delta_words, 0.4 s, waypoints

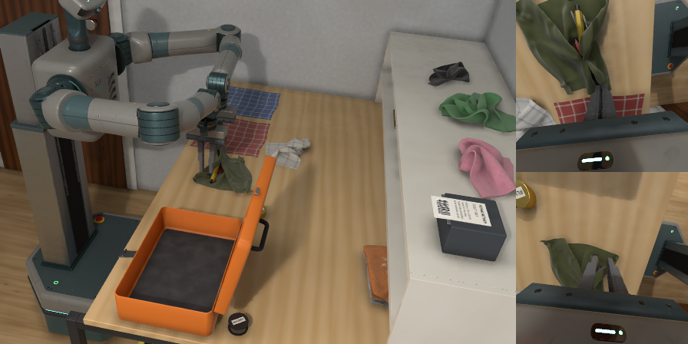R -114 1001 1446, 0 100 0, -98 0 18, 23. L -91 1019 1621, 0 100 0, -98 0 18, 3. Base. Camera 1068, 4 57 82, 100 -6 0

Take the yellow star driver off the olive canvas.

R right 20 down 19 away 21 tipaway 0 L right 12 down 2 away 1 tipaway 0 open 4 B500500500
